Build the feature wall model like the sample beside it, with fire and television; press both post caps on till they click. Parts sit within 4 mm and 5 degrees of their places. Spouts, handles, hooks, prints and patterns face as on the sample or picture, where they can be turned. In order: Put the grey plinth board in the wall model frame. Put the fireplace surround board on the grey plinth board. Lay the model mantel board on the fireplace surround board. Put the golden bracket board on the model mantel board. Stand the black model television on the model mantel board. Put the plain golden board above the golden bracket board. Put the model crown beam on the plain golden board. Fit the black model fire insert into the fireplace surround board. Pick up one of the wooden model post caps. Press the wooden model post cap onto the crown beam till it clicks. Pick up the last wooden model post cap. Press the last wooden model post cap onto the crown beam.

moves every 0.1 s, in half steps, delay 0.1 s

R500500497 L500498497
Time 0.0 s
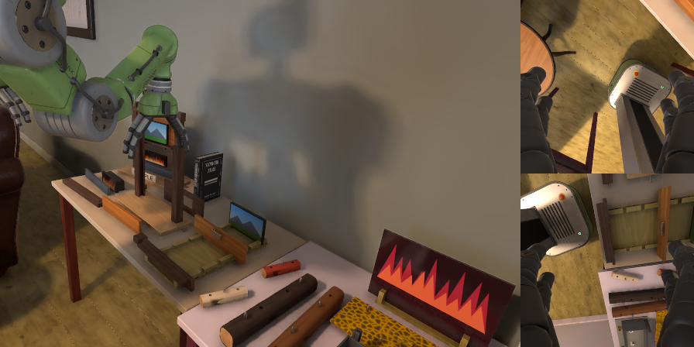C520 R440568459497600504577500564126t518426647i518574647m482574647r482426647e429531385 L314568494501600508600500491126t518574647i518426647m482426647r482574647e347528424

B502503498
B507512493
R499498501 B514524487
L496504507 B521535480
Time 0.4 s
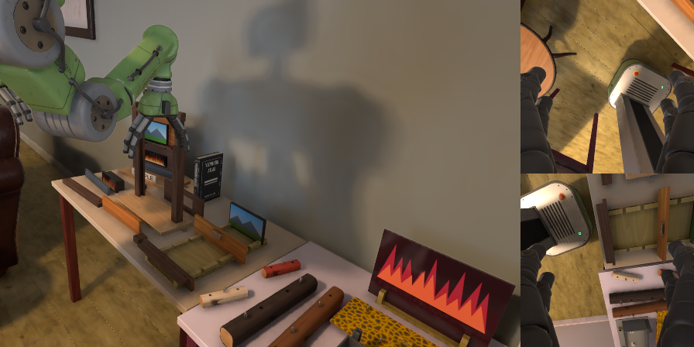C520 R440567460496600505578500563126t518426647i518574647m482574647r482426647e428531387 L314567497501600508599500489126t518574647i518426647m482426647r482574647e346528426

B526543475
B530549472
B533554470
B533554469
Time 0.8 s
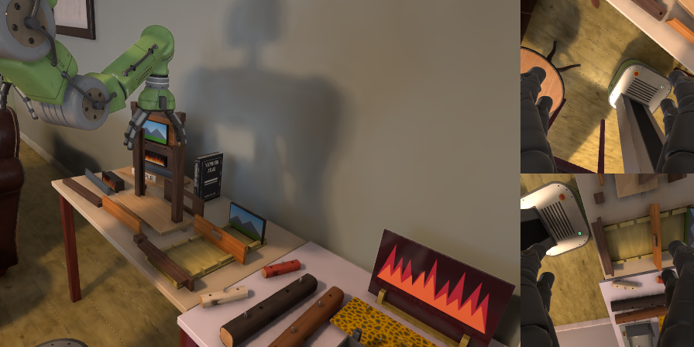C520 R434567477497600505582500557126t518426647i518574647m482574647r482426647e419531401 L311568523502600507598499482126t518574647i518426647m482426647r482574647e339528447

B532552470
B529547472
B525540476
B518530482
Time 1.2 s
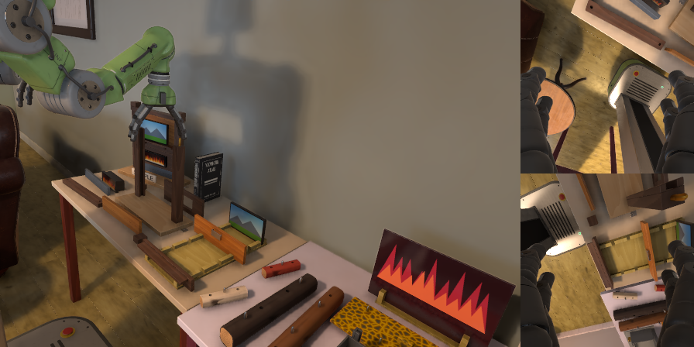C520 R431568495498600505587500549126t518426647i518574647m482574647r482426647e408531421 L313568551502600507596499473126t518574647i518426647m482426647r482574647e333528473

B512520489
B505509495
hold
hold
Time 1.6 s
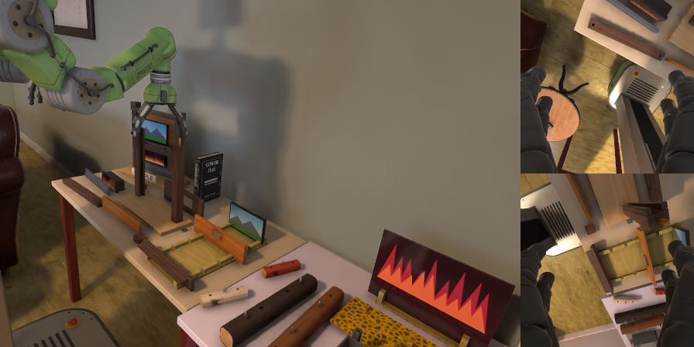C520 R430568501498600505589500546126t518426647i518574647m482574647r482426647e404531429 L313568561503600507596499470126t518574647i518426647m482426647r482574647e332528484

hold
hold
L498504507
hold
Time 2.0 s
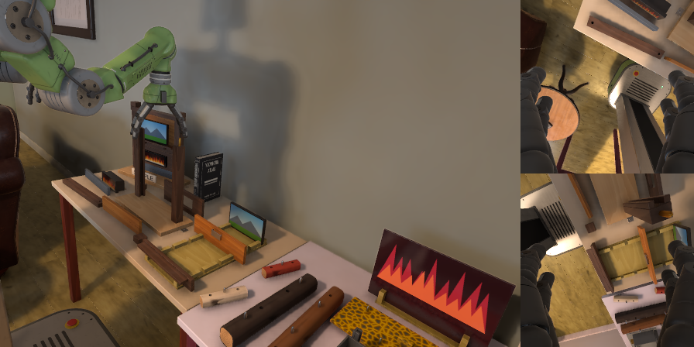C520 R431567499498600505589500546126t518426647i518574647m482574647r482426647e405531429 L314567559503600507596500470126t518574647i518426647m482426647r482574647e332528484

hold
hold
hold
L500498508
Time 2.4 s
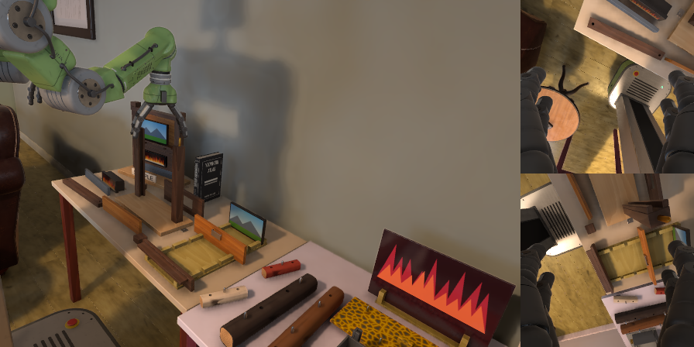C520 R430568500498600505589500547126t518426647i518574647m482574647r482426647e405531429 L314568560503600507596500470126t518574647i518426647m482426647r482574647e332528484

L501498527500502500500
L503500550500506500500
L504500568500508500500
L503500579500508500500
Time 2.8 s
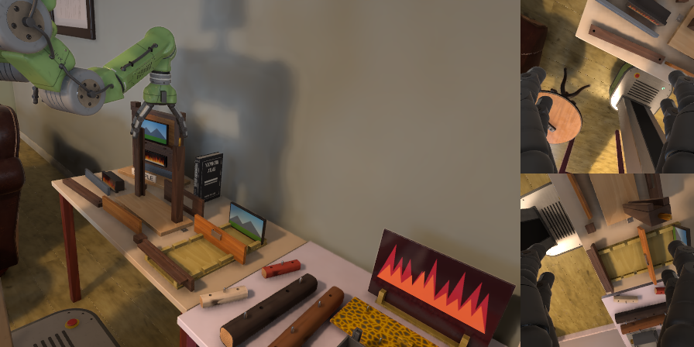C520 R430567499498600505589500547126t518426647i518574647m482574647r482426647e405531429 L314568567503600507595500468126t518574647i518426647m482426647r482574647e330528490

L501502576501508501500
L486516541503512500500
L472534499504516502500
L459546456503518503500
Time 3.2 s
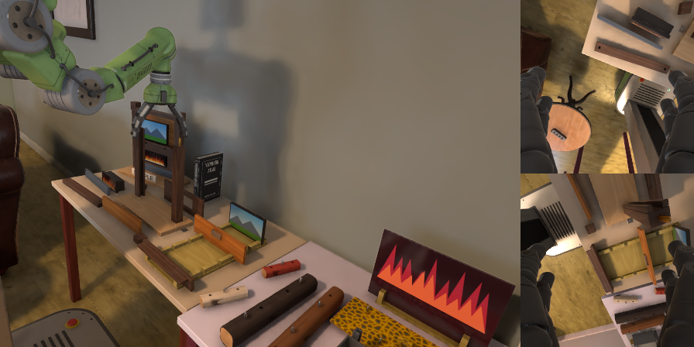C520 R430568500498600505589500547126t518426647i518574647m482574647r482426647e405531429 L313571580503600506592500460126t518574647i518426647m482426647r482574647e327528503

L455552429503518503500
L455554421504518504500
Re500498500 L460550428503516506500e520532445
L463542441501512504500
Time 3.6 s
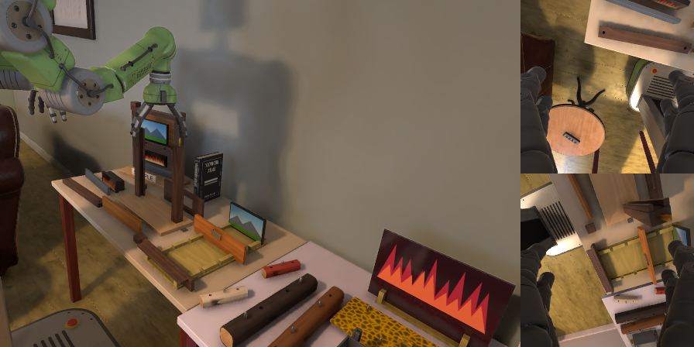C520 R430567499498600505589500547126t518426647i518574647m482574647r482426647e405531429 L303582567502600508586503449126t518574647i518426647m482426647r482574647e329534493

L472534453500510503500
L480522467500508503500
L488514478
L495506489499502501500
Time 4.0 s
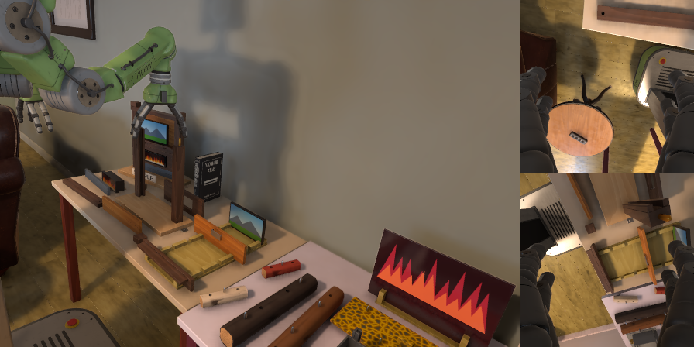C520 R430567500498600505589500546126t518426647i518574647m482574647r482426647e405530429 L297588558500600509582505443126t518574647i518426647m482426647r482574647e333538485

L499502496
hold
hold
B504502500
B514507500
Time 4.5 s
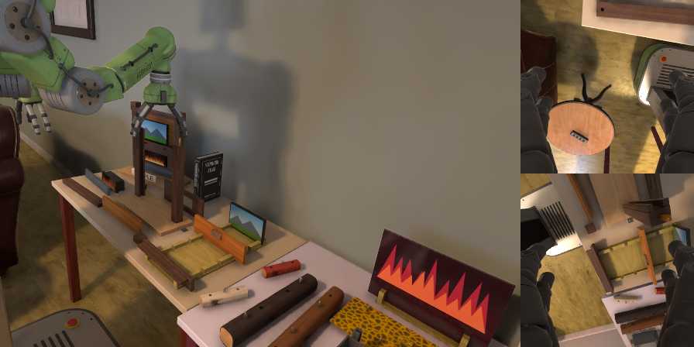C520 R430567500498600505589500547126t518426647i518574647m482574647r482426647e405530429 L297589557500600508581505442126t518574647i518426647m482426647r482574647e333538485

B528514500
B539519500
B543521500
B539520500
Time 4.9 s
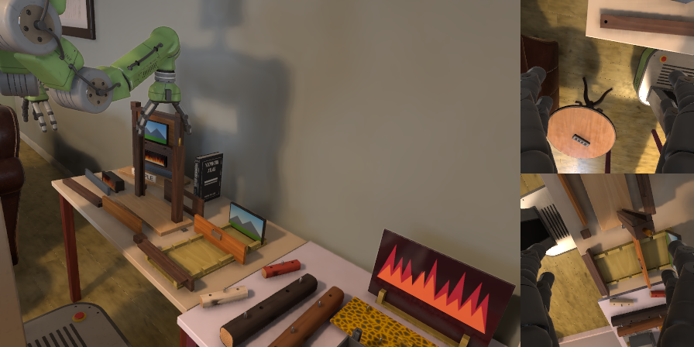C520 R433567509498600506589499547126t518426647i518574647m482574647r482426647e408530440 L300588567500600509582505442126t518574647i518426647m482426647r482574647e336538496

B530515500
B515508500
hold
hold
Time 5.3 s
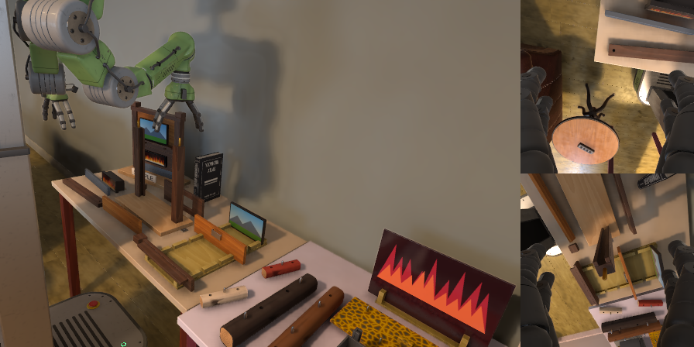C520 R439568528497600504589501547126t518426647i518574647m482574647r482426647e412530454 L305590585500600507581504442126t518574647i518426647m482426647r482574647e341538510

hold
hold
hold
hold
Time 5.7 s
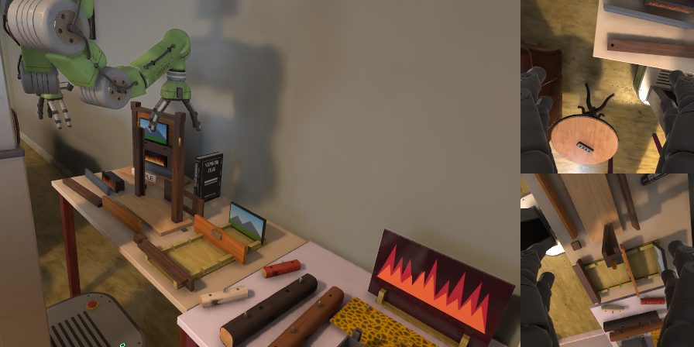C520 R437567522498600506589499546126t518426647i518574647m482574647r482426647e412530453 L304588580500600509582505442126t518574647i518426647m482426647r482574647e340538509

hold
L499498496
hold
L499496493t500499500i500501500m500501500r500499500
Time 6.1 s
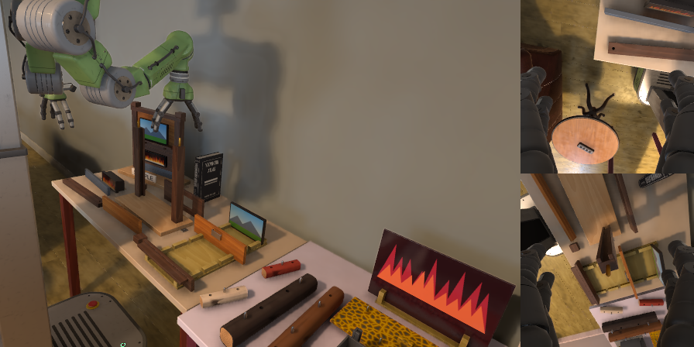C520 R438568525498600505589500547126t518426647i518574647m482574647r482426647e412530454 L304589583500600508582505442126t518574647i518426647m482426647r482574647e340538510

R509502495499498499500 L501502499500504500500t500493500i500507500m500507500r500493500
R524506494494496497500 L504506504501508501500t500488500i500512500m500512500r500488500
R543510487489490494500 L507514507500514503500t500489500i500511500m500511500r500489500
R559514478485486493500 L510518507501522504500t500491500i500511500m500511500r500489500
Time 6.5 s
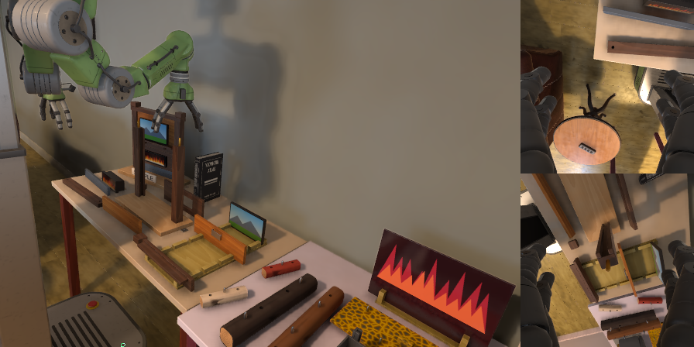C520 R440568523499600503588500548126t518426647i518574647m482574647r482426647e412530454 L304590582500600508580505440117t518567647i518433647m482433647r482567647e340538510

R576516470479482490500 L511522509501530504500t500494500i500511500m500511500r500489500
R590520461475478488500 L514526509500534506500t500495500i500511500m500511500r500489500
R596522459473478489500 L514528512501536507500t500495500i500511500m500511500r500489500
R599522459471478489500 L514530512501538507500t500493500i500511500m500511500r500489500
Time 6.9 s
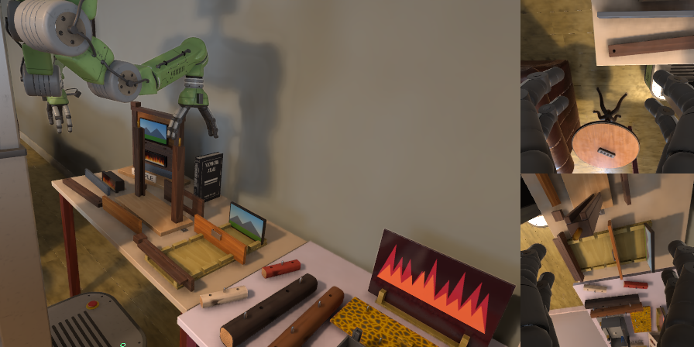C520 R458572516506599486580503560126t518426647i518574647m482574647r482426647e417526460 L307595585498600509563508423091t518556647i518449647m482449647r482551647e340540509

R597522460471478489500 L514530512501538507500t500492500i500511500m500511500r500489500
R595522457472478491500e529490525 L515530510501536507500t500492500i500511500m500511500r500489500
R592522449471478492500 L515532510500536506500t500492500i500512500m500512500r500488500
R587520440472480491500 L515530510500538506500t500491500i500512500m500512500r500488500
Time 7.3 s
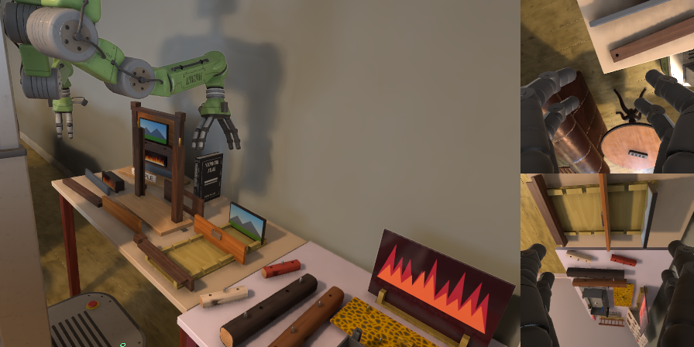C520 R477577507514594469571512570126t518426647i518574647m482574647r482426647e422524465 L310602587495599510542511410071t518547647i518460647m482460647r482540647e340542509

R581518431475482491500 L515530510501538507500t500491500i500512500m500512500r500488500
R576518423476484492500 L517530509501536507500t500489500i500507500m500507500r500494500
R569516418476486492500 L517530509500536506500t500488500i500506500m500506500r500494500
R563516415479486492500 L518532510500536506500t500487500i500504500m500504500r500496500
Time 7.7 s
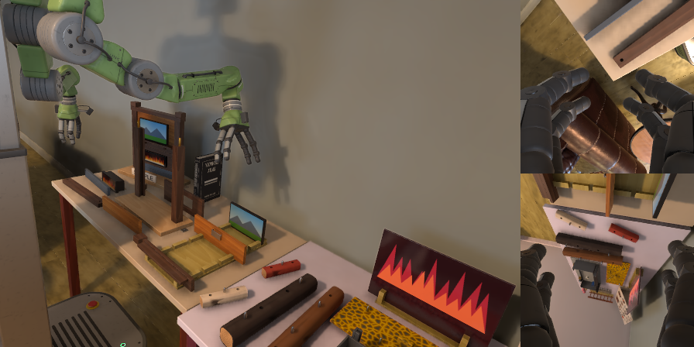C520 R494581492523586454562524575126t518426647i518574647m482574647r482426647e427526466 L314608590493599511515512402046t518536647i518473647m482473647r482527647e339543509

R559514411479488492500e501512477 L518532510498536507500t500494498i500510497m500510497r500490497
R554514405480490491500e498508477 L518532510498536507500t500499500i500501500m500501500r500499500
R549512404482490492500 L518532510498536507500t500496499i500505499m500505499r500495499
R548510402483490494500 L520532509498538507500t500484495i500518493m500518493r500482493
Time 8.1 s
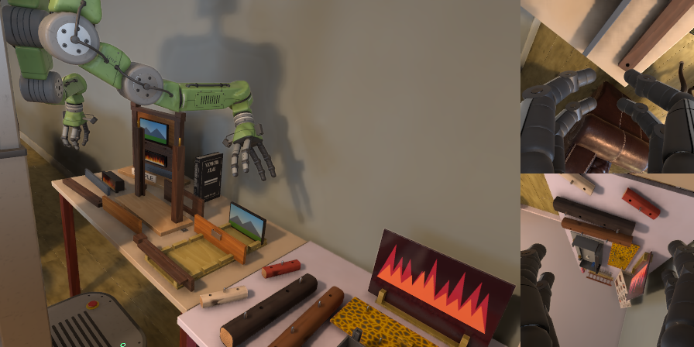C520 R507584473531577444557533576126t518426647i518574647m482574647r482426647e427528462 L318616592491599512487511401029t518525646i518480646m482480646r482520646e338545510

R545512402482492492500 L520532509500538508500t500498500i500498500m500498500r500502500
R547512401483492491500 L521534508498536507500r500507502
R545510402483492491500 L520532509498536507500t500507503i500488504m500488504
R545510402483492494500 L519532512497536508500
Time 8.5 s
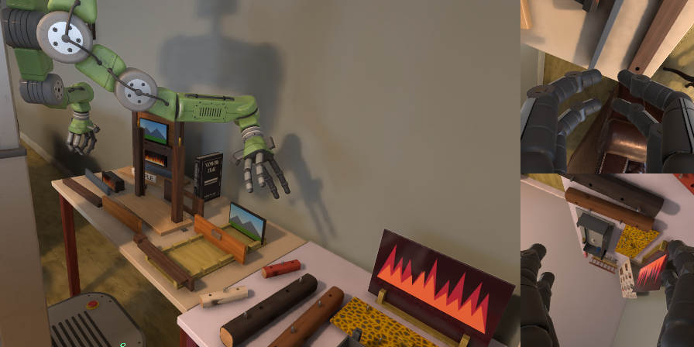C520 R518586452537568437553540574126t518426647i518574647m482574647r482426647e427531457 L322623595489599513460508409021t518520646i518483645m482483645r482517645e338546511

R544510406483492494500 L520532509497536508500
R542512408483492494500 L518530510498534507500
R538510420486494494500 L514536506497528506500
R529506434487496495500 L511542506498522504500
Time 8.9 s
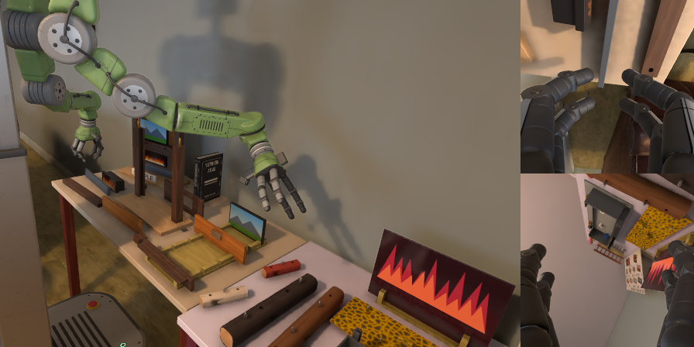C520 R527589431543558431550548572126t518426647i518574647m482574647r482426647e428534453 L326630597487598514437502422029t518523647i518478647m482478647r482522646e337547514

R521504452490496495500 L507540502500514503500
R514502468 L501530499
R506500483497498497500 L499516499
L499506499
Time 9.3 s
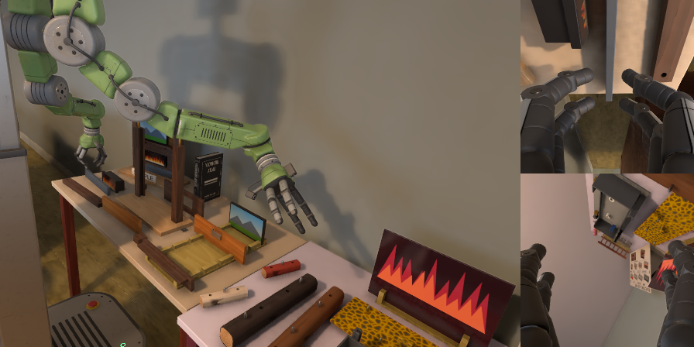C520 R532590420545553428550552570126t518426647i518574647m482574647r482426647e431535452 L328638598485598515429500430029t518523647i518478647m482478647r482522646e337548517

hold
R499498499
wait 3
L499500499
hold
hold
R499498499 L497510500t500499500i500501500m500501500r500499500
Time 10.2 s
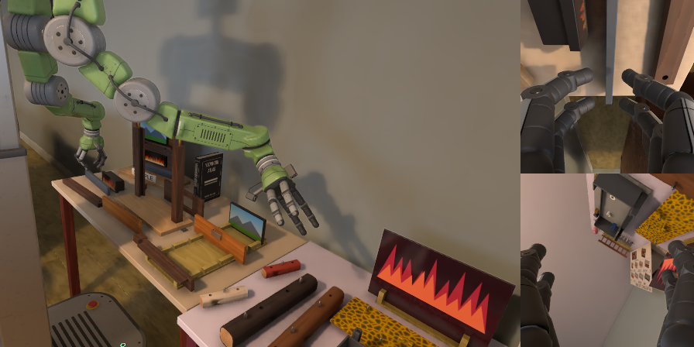C520 R533590419546552428550552569126t518426647i518574647m482574647r482426647e431536452 L328639598486598515429500430029t518523647i518478647m482478647r482522646e337548517

L494520500t500497499i500504499m500504499r500497499
L492528500t500493498i500510497m500510497r500491497
L492534500t500498499i500503499m500503499r500497499
L494532500t500501501i500498501m500498501r500502501
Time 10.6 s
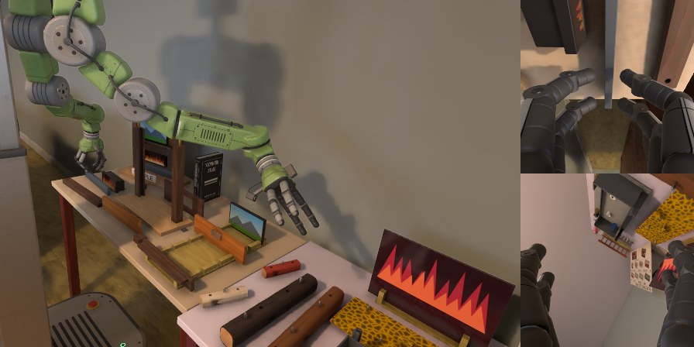C520 R533590419546552428550552569126t518426647i518574647m482574647r482426647e431536452 L327644598486598515429500430018t518518645i518484645m482484645r482517645e337549520

L496528498
L499524499
L499518499
L499510499
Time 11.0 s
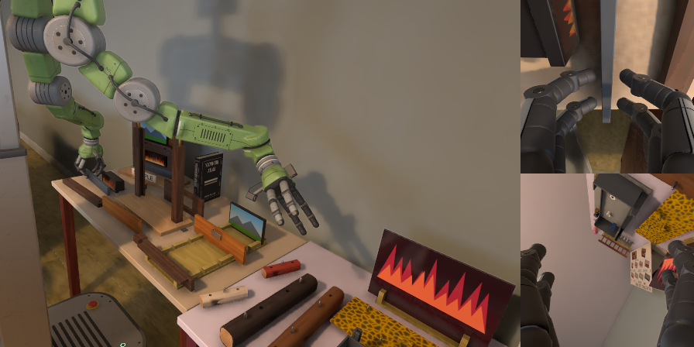C520 R533590419546552428550552569126t518426647i518574647m482574647r482426647e431536452 L327650598486598515429500430024t518520647i518480646m482480646r482520646e337549523

hold
hold
Lt500497500i500503500m500503500r500498500
Lt500495500i500505500m500505500r500496500
Lt500495500
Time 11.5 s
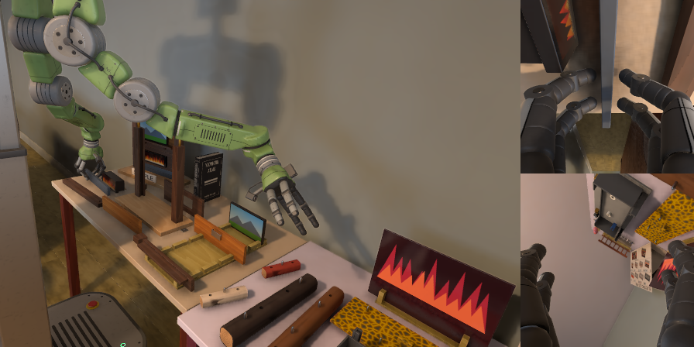C520 R533590419546552428550552569126t518426647i518574647m482574647r482426647e431536452 L327651598486598515429500430021t518519647i518481647m482481647r482520646e337549523

Lt500495500i500505500m500505500r500496500
Lt500495500i500505500m500505500r500496500
Lt500495500i500505500m500505500r500496500
Lt500495500i500505500m500505500r500496500
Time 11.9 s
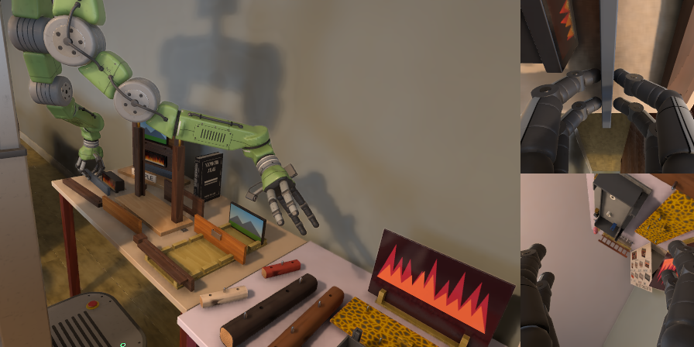C520 R533590419546552428550552569126t518426647i518574647m482574647r482426647e431536452 L327651598486598515429500430009t518512647i518487647m482487647r482514646e337549523

Lt500500499i500500499m500501500r500496501
Lt500498499i500502499m500502499r500499500
Lt500493497i500509496m500508496r500493497
Lt500488495i500517493m500515493r500487493
Lt500486494i500521491m500519491r500482492
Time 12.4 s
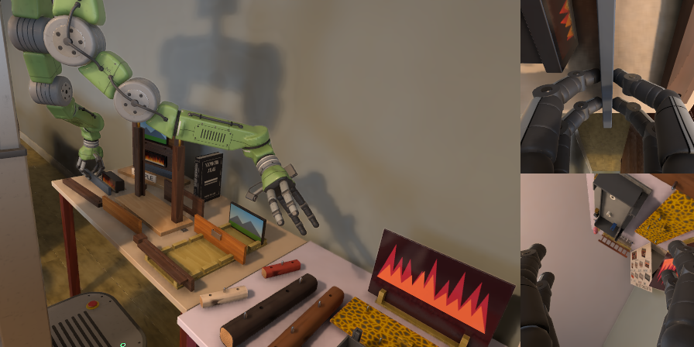C520 R533590419546552428550552569126t518426647i518574647m482574647r482426647e431536452 L327651598486598515429500430006t518511647i518488646m482489646r482512646e337549523

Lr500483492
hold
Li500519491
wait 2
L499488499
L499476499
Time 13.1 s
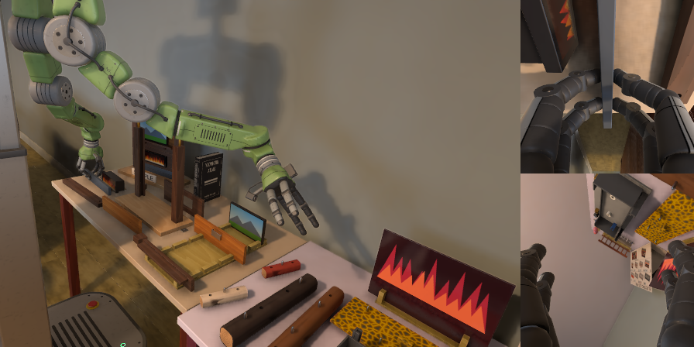C520 R533590419546552428550552569126t518426647i518574647m482574647r482426647e431536452 L327651598486598515429500430006t518510646i518489646m482490646r482512646e337549524

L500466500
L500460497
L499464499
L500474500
